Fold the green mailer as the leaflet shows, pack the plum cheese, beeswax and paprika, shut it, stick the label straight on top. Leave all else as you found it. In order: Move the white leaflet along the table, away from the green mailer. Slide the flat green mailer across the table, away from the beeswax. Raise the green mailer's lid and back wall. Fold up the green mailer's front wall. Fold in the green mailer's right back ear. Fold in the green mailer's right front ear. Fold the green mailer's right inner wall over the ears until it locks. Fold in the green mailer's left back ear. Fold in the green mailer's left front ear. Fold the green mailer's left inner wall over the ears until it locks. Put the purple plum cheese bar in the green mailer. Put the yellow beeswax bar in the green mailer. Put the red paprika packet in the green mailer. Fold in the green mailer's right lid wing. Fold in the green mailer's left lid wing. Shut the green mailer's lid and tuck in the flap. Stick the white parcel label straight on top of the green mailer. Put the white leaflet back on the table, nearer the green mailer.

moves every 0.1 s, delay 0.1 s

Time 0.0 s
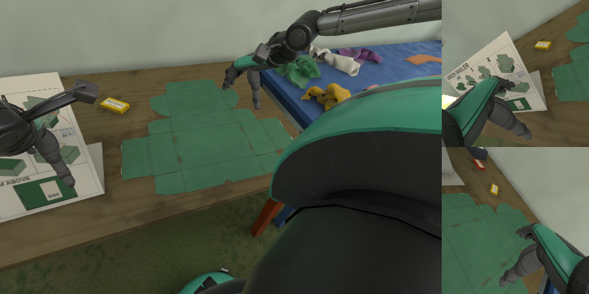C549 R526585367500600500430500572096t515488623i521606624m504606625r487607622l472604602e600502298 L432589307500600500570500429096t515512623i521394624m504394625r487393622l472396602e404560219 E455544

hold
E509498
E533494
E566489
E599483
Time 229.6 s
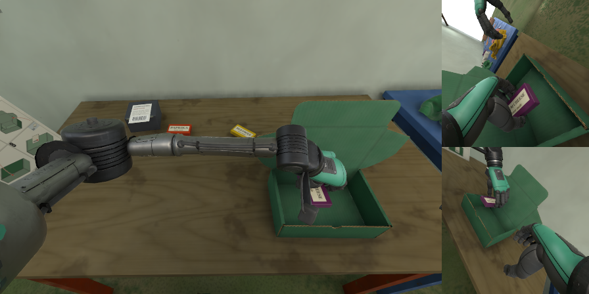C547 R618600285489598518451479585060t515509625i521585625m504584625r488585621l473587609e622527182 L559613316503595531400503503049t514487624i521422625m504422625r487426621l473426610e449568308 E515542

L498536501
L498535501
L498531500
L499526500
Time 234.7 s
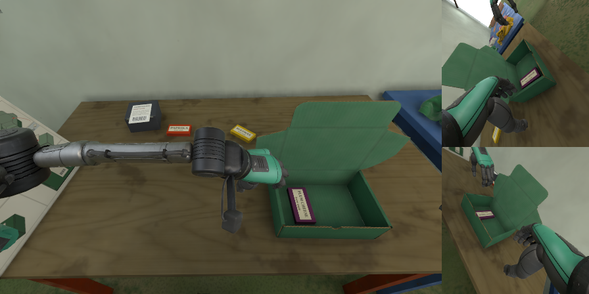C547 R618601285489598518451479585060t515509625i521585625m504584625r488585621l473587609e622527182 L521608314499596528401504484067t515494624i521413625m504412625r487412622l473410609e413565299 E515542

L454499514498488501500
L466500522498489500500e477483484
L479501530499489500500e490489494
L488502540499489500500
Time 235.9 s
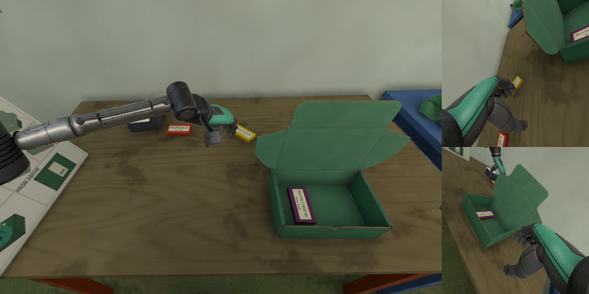C547 R618600285489598518451479585060t515509625i521585625m504584625r488585621l473587609e622527182 L501612361489598518420502440067t515494624i521413625m504412625r487412622l473410609e412560300 E515542

L522510543500491499500
L528511541500491500500
L532512540500491500500
L537514538500492500500
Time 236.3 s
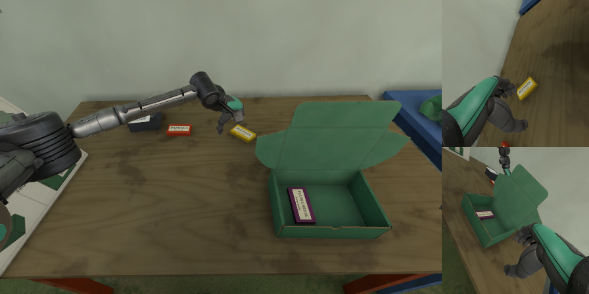C547 R618600285489598518451479585060t515509625i521585625m504584625r488585621l473587609e622527182 L510616380488598514429502429067t515494624i521413625m504412625r487412622l473410609e430564307 E515542

L537514534500493499500
L525509520
hold
hold
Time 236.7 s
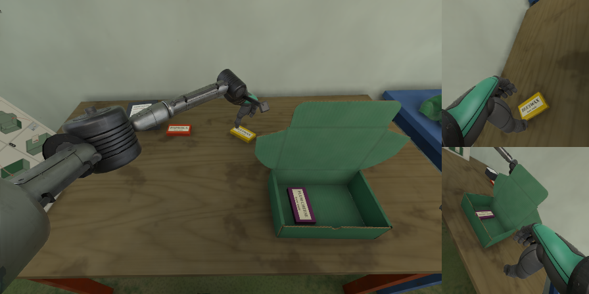C547 R617601285489598518451479585060t515509625i521585625m504584625r488585621l473587609e622527182 L523621393488599511436500423067t515494624i521413625m504412625r487412622l473410609e454563310 E515542

L499500499501500500500
L500503500
L501515500501501500500
L502527500501503500500
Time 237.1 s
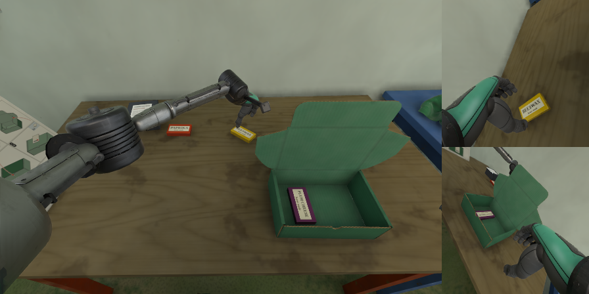C547 R618600285489598518451479585060t515509625i521585625m504584625r488585621l473587609e623527182 L524621394488598512436502423067t515494624i521413625m504412625r487412622l473410609e455564310 E515542

L501529500
L500525500
L500520500500501500500
L500517500
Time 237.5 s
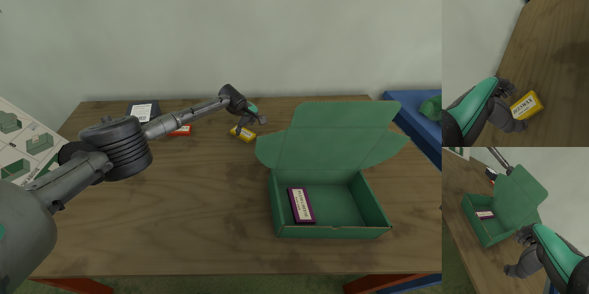C547 R618600285489598518451479585060t515509625i521585625m504584625r488585621l473587609e622527182 L524633394488598513434502425067t515494624i521413625m504412625r487412622l473410609e458568308 E515542

L500513500
L500510500
L500505500
hold
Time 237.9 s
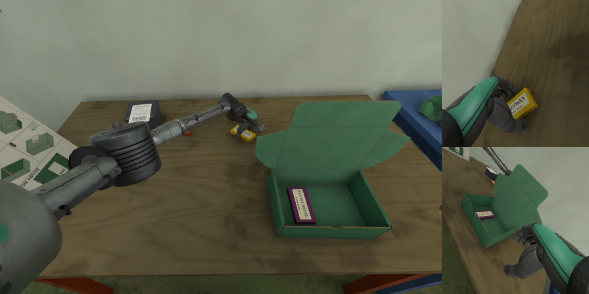C547 R618600285489598518451479585060t515509625i521585625m504584625r488585621l473587609e622527182 L524638394488598513434502425067t515495624i521413625m504412625r487412622l473410609e462569307 E515542

hold
hold
Lt501493500i501505500m500506500r500505500l500507501
Lt501487500i501511500m500511500r500511500l500513501
Li500512500m500512500r500512500l499513500
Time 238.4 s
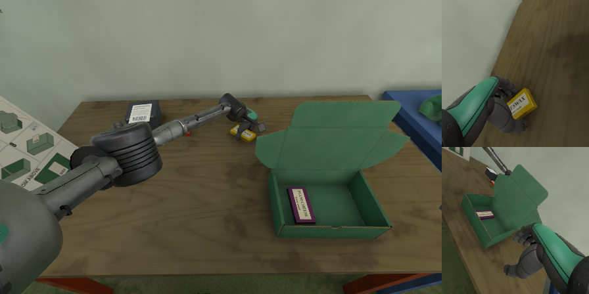C547 R618600285489598518451479585060t515509625i521585625m504584625r488585621l473587609e622527182 L525638394488598513434502425064t514494624i521414625m504415625r487415622l473414609e462569307 E515542

Lt501487500i500512500m500512500r500512500l499510500
Lt501501500i500511500m500505500r500505500l500503500
Li500505500m501500500r500505500l500503500
L498504500i500506500m500499500r500500499
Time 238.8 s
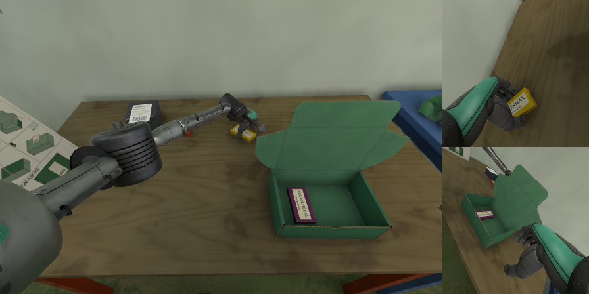C547 R618600285489598518451479585060t515509625i521585625m504584625r488585621l473587609e622527182 L525638394488598514434503425047t514487624i521425626m504426626r487426622l473426610e462569307 E515542

Lt501495500i500501500m500502500r500501500l500504500
Lt501491499i500504499m500504499r500502500
Lt501486499i500506499m500504499r500501500
Lr500503499
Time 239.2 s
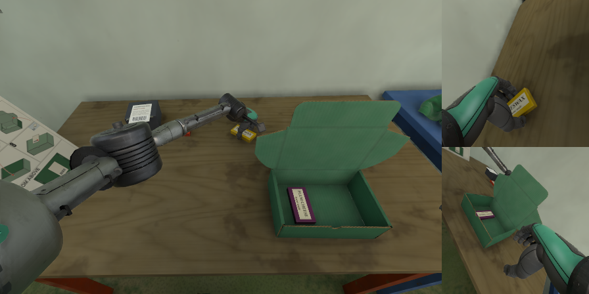C547 R618600285489598518451479585060t515509625i521585625m504584625r488585621l473587609e622527182 L525638394489598514434503425045t515486624i521426625m504426625r487427622l473429609e462569307 E515542

Lt501487499i500507499m500505499l500501500
Li500508499
Ll500501500
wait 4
L498484500e487493506
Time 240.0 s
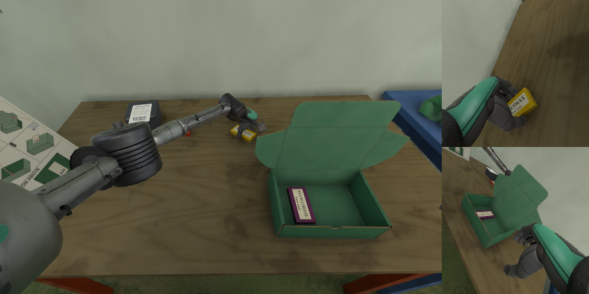C547 R618600285489598518451479585060t515509625i521585625m504584625r488585621l473587609e622527182 L525638394488598514434502425044t515486624i521427625m504427625r487428621l473431609e462569307 E515542

L497465499e476487509
L493459494500501500500
L486468486500503500500
L476477476500505500500t499487498r501501500
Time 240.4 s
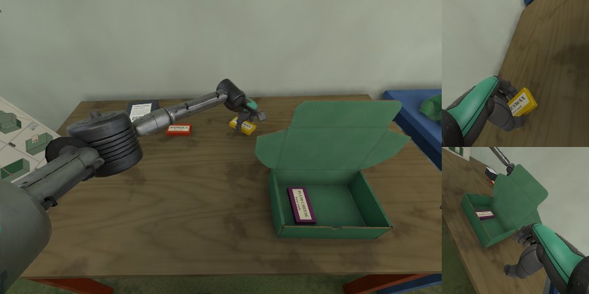C547 R618600285489598518451479585060t515509625i521585625m504584625r488585621l473587609e622527182 L522626392488598514433502426044t516486624i521427626m504427625r487428621l473431609e454565309 E515542

L469482468500506500500
L465486462499507500500
L466488460499508500500e444493485
L471489459499509500500
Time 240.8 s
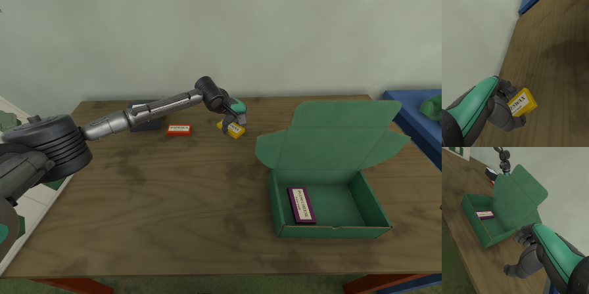C547 R618600285489598518451479585060t515509625i521584625m504584625r488585621l473587609e622527182 L510619378489598515426503432044t515486624i521427626m504427625r488428622l473431609e431565307 E515542

L477489458499509500500
L483490455499509500500
L487490452499509501500
L491490449499510501500
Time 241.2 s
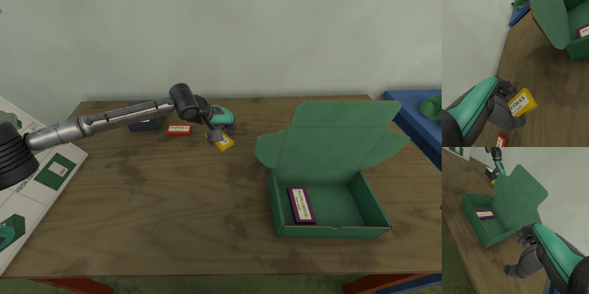C547 R618600285489598518451479585060t515509625i521585625m504584625r488585621l473587609e622527182 L501614360492598517418503443044t515486624i521427626m504427625r488428622l473431609e412562300 E515542

L494491447499510500500
L497492446499510500500
L499493447499510500500
L502494449499510500500e486491489
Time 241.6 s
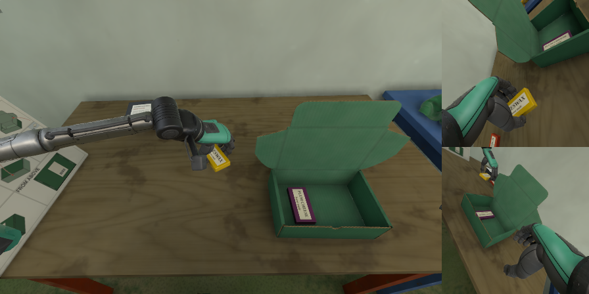C547 R618600285489598518451479585060t515509625i521584625m504584625r488585621l473587609e622527182 L498611338494598518411502455044t515486624i521427626m504427625r488428622l473431609e401559292 E515542

L506496451499510500500
L509497458499509500500
L512499464499509501500
L517499471499508501500
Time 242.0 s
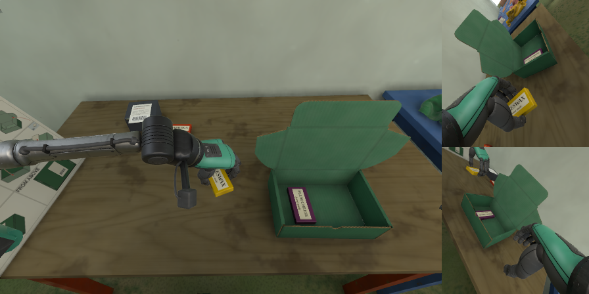C547 R618600285489598518451479585060t515509625i521584625m504584625r488585621l473587609e622527182 L501609319496598518406502467044t515486624i521427626m504427625r488428622l473431609e397557289 E515542

L523500476499508500500
L529500481499508500500
L534500484500508500500
L539500487500507500500
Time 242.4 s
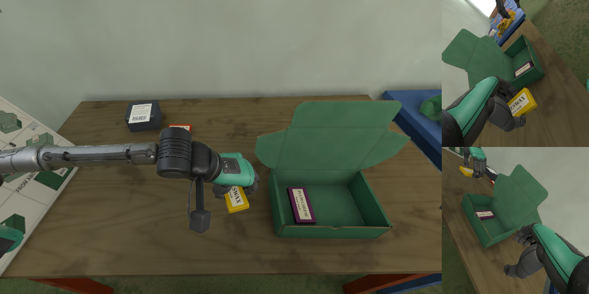C547 R618600285489598518451479585060t515509625i521584625m504584625r488585621l473587609e622527182 L512609309497598518402501479044t515486624i521427626m504427625r488428622l473431609e403561293 E515542

L543501491500507500500e540513522
L547500495500507499500e545510521
L550501499500506499500e549510519
L552501502500505500500e551509516
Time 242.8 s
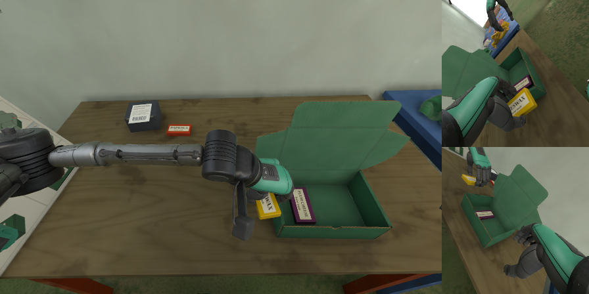C547 R618600285489598518451479585060t515509625i521585625m504584625r488585621l473587609e622527182 L530610306499598518401501489044t515486624i521427626m504427625r488428622l473431609e420567302 E515542

L552501504500505500500e552506512
L552501507500505499500e550502508
L552502510500505499500
L552502512501504499500
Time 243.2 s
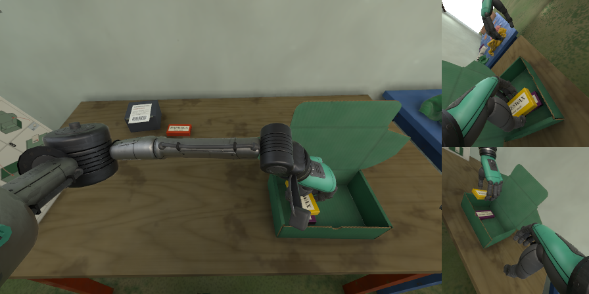C547 R618600285489598518451479585060t515509625i521585625m504584625r488585621l473587609e622527182 L553611308500598518400501497044t515486624i521427626m504427625r488428622l473431609e442570307 E515542

L552502513501503499500
L551502515500503499500
L547502515500503499500
L529501510
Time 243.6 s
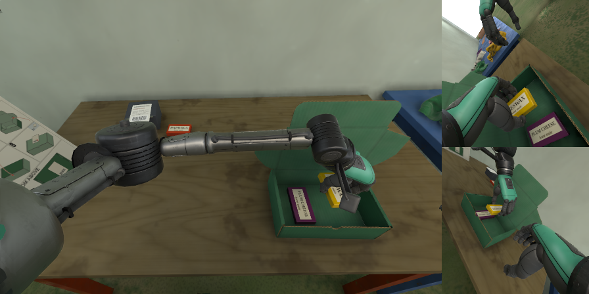C547 R618600285489598518451479585060t515509625i521585625m504584625r488585621l473587609e622527182 L575612313501599517400500502044t515486624i521427626m504427625r488428622l473431609e464569307 E515542

hold
hold
L498499501
L499502501
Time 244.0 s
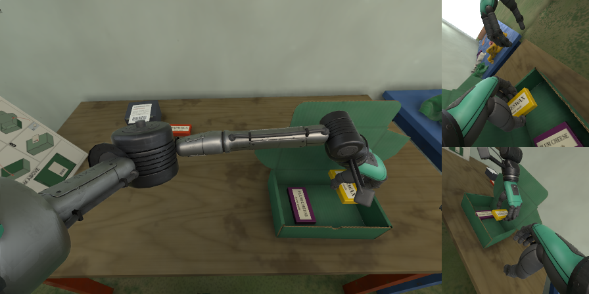C547 R618600285489598518451479585060t515509625i521584625m504584625r488585621l473587609e622527182 L580612315502598518400501503044t515486624i521427626m504427625r488428622l473431609e471568305 E515542

L500517501
L499532501
L498536500
L498533500e500510495
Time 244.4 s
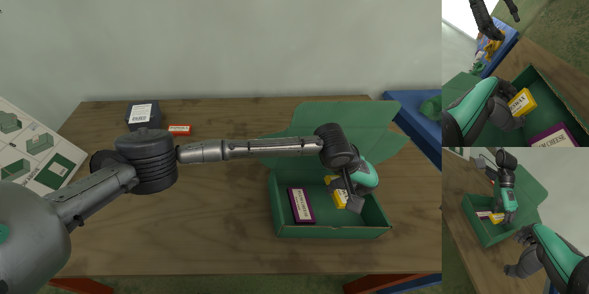C547 R618600285489598518451479585060t515509625i521584625m504584625r488585621l473587609e622527182 L579621316502598518400501503044t515486624i521427626m504427625r488428622l473431609e471571304 E515542

L499528500
L500523500
L500519499
L499517500
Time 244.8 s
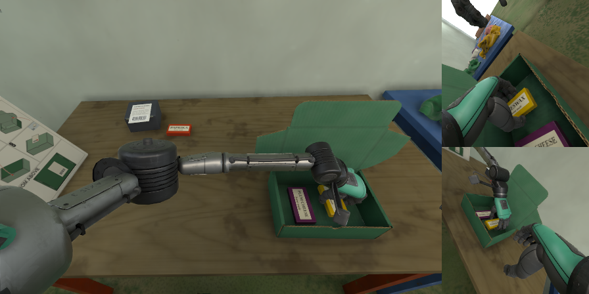C547 R618600285489598518451479585060t515509625i521585625m504584625r488585621l473587609e622527182 L579633316502598517400501503044t515486624i521427626m504427625r488428622l473431609e471575301 E515542

L499513500
L499510500
L500505500
hold
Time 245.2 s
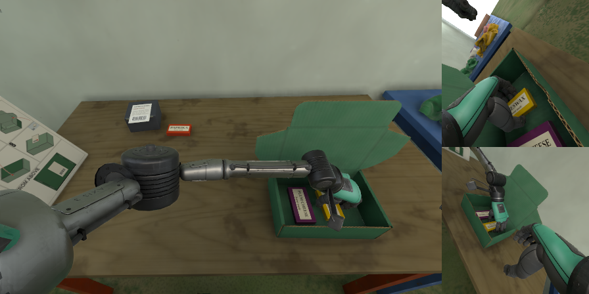C547 R618600285489598518451479585060t515509625i521585625m504584625r488585621l473587609e622527182 L579637316502598518400502503044t515486624i521428625m504427625r488428622l473431609e472577300 E515542

hold
hold
L500500500500500500500
Li500505499r499502500
hold
hold
L500499500500500500500
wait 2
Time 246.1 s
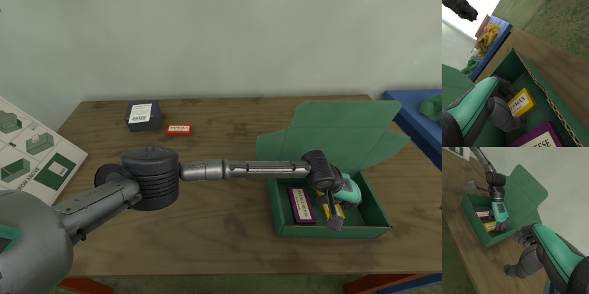C547 R618600285489598518451479585060t515509625i521585625m504584625r488585621l473587609e622527182 L579637316503598518400502503044t514486624i521427625m504427625r487428622l473431609e471577300 E515542

hold
L500500500t501490499i500504499m500503499
Lt500497500i500501500m500501500r500501500
Lt500501500i500499500m500499500r500499500l500499500
Lt500501500i500499500m500499500r500498500l500498500
Lt500502500i500498500m500498500r500497500l500497500
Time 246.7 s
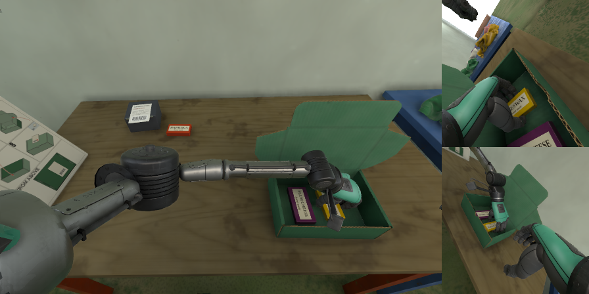C547 R618600285489598518451479585060t515509625i521585625m504584625r488585621l473587609e622527182 L579637316503598518400502503046t515488624i521426625m504426626r487427622l473430609e472577300 E515542

Lt500502500i500497500m500497500r500497500l500497500
Lt500506500i500492500m500492500r500492500l500492500
Lt500504500m500492500r500491500l500488500
Ll500491500
Lt501500500r501497500l500494499
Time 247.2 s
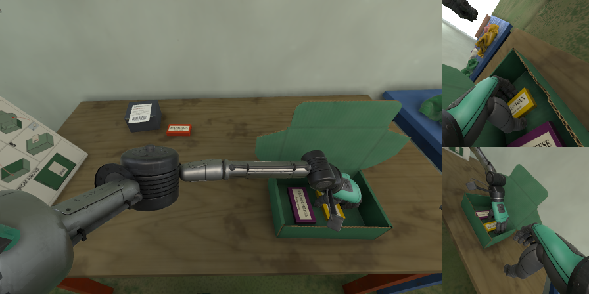C547 R618600285489598518451479585060t515509625i521585625m504584625r488585621l473587609e622527182 L579638316503598518400502503058t515492624i521419625m504419626r487419622l473421610e472577300 E515542

Lt500499500
Ll500498500
hold
hold
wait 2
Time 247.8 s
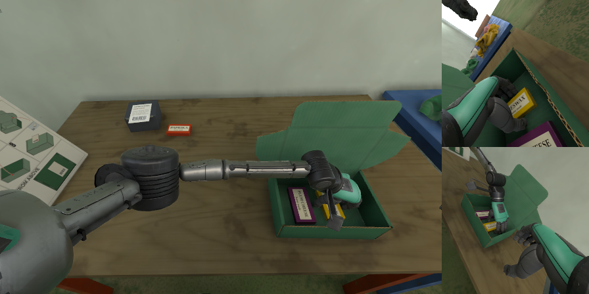C547 R618600285489598518451479585060t515509625i521584625m504584625r488585621l473587609e622527182 L579638316503598518400502503059t515492624i521418625m504417626r488416622l473415609e472577300 E515542

L500500499
L500499498500500501500
hold
Lt501499500
Lt501498500
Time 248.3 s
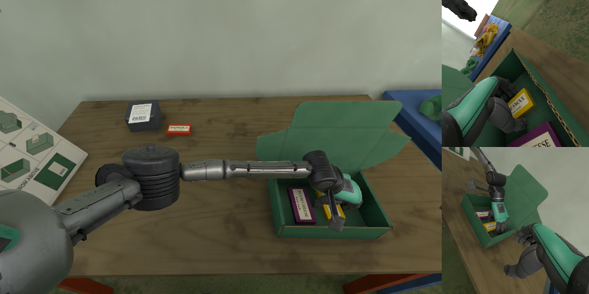C547 R618600285489598518451479585060t515509625i521585625m504584625r488585621l473587609e622527182 L579637315502598518400501503059t515491624i521417625m504417626r488416622l473415609e472577300 E515542

Lt500499500i500499500m500499500r500499500l500499500
L499487501t500505500i500493500m500494500r500494500l500494499
L498468501t500506500m500493500r500493500l500494499
L498453501500500499500
L499447500
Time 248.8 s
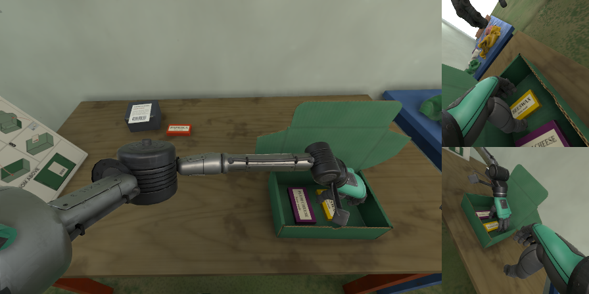C547 R618600285489598518451479585060t515509625i521585625m504584625r488585621l473587609e622527182 L579629315502598518400502503069t515495624i521411625m504411626r488410622l473408608e471575301 E515542

L498455500
L497468499
L487482498500497501500e488492507
L474490496500495501500e476496508
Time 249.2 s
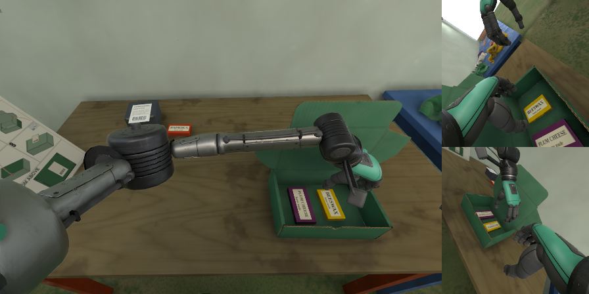C547 R618600285489598518451479585060t515509625i521585625m504584625r488585621l473587609e622527182 L578612315503598518400502502071t515496624i521411625m504410626r488409622l473408608e469569305 E515542

L461494495500493501500
L452496494500491501500
L447497493501489501500
L445498493501488501500
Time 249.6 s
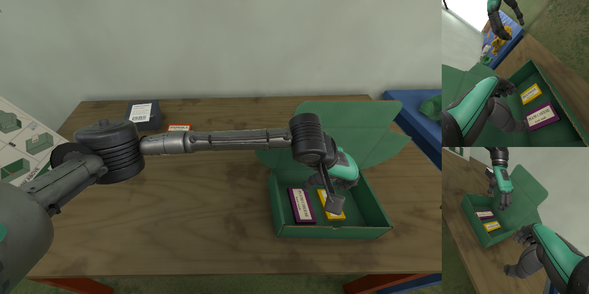C547 R618600285489598518451479585060t515509625i521584625m504584625r488585621l473587609e622527182 L560609313500598519400502491071t515496624i521411625m504410626r488409622l473408608e455569308 E515542

L445498495501488501500
L445499496500488501500
L445499498500488502500e453495490
L444499500500487502500e453492487
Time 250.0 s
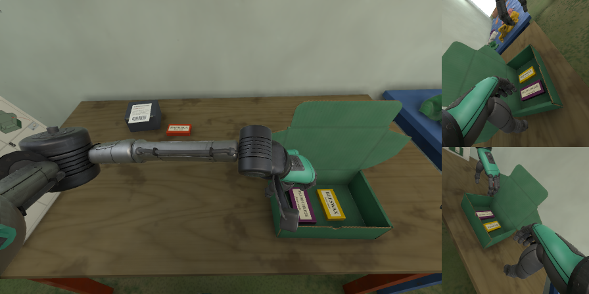C547 R618600285489598518451479585060t515509625i521584625m504584625r488585621l473587609e622527182 L537608311496598520404502473071t515496624i521411625m504410626r488409622l473408608e434570306 E515542

L445500503501486502500e454491484
L447500506501485502500e457490481
L454500511501485502500e464489482
L462500517501485502500e473489486
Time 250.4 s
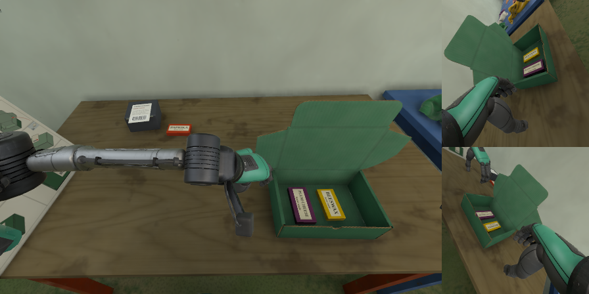C547 R618600285489598518451479585060t515509625i521585625m504584625r488585621l473587609e622527182 L514608313490597520411501454071t515496624i521411625m504410626r488409622l473408608e414566299 E515542

L471501523500486501500
L477501527500486501500
L479502531501486501500
L478503534501486502500
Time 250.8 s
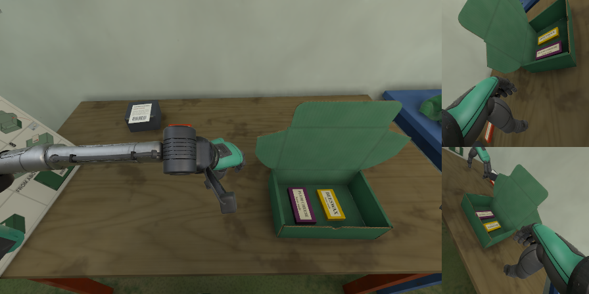C547 R618600285489598518451479585060t515509625i521585625m504584625r488585621l473587609e622527182 L502608323485597518423500436071t515496624i521411625m504410626r488409622l473408608e405563294 E515542

L477503536501487501500
L477504538502487501500
L476506540502486501500
L476506543501486501500
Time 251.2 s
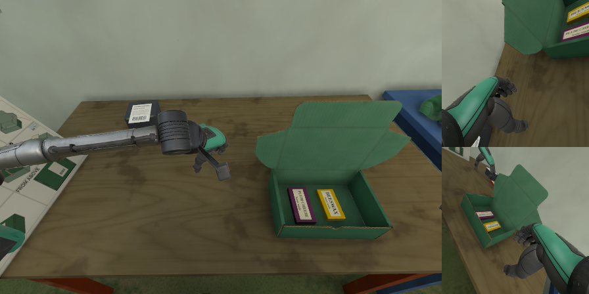C547 R618600285489598518451479585060t515509625i521585625m504584625r488585621l473587609e622527182 L492610339480597516437500422071t515496624i521411625m504410626r488409622l473408608e403561293 E515542

L475506545501486501500
L475507547502486501500e505498506
L475507548502486501500
L475507548502486501500
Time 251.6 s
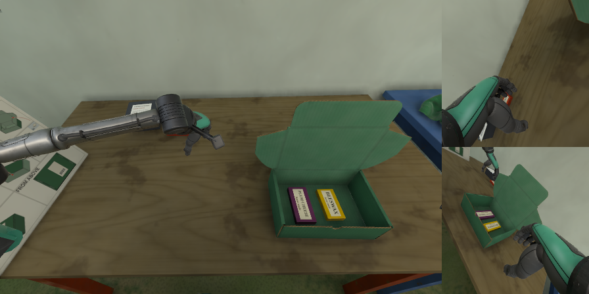C547 R618600285489598518451479585060t515509625i521584625m504584625r488585621l473587609e622527182 L481613358476596513455501411071t515496624i521411625m504410626r488409622l473408608e404561294 E515542

L475508548502486501500
L475509549502486501500
L476509549502487501500
L477508549502487501500
